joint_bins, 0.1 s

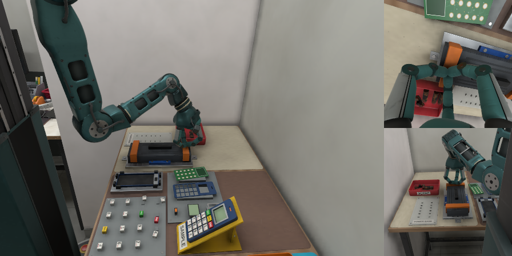R joints -31 0 113 -29 -85 -135, 393 129 44, 0 0 -100, -95 31 0, 0, tips 0 -9 137, 7 4 139, -7 4 139. Torso joints 742. Base. Camera 280 -575 496, 17 87 -46, 99 -16 5

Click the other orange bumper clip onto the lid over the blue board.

128 128 126 128 130 129 0 128 127 127 126 127 127 129 127 127 128 128 128 128
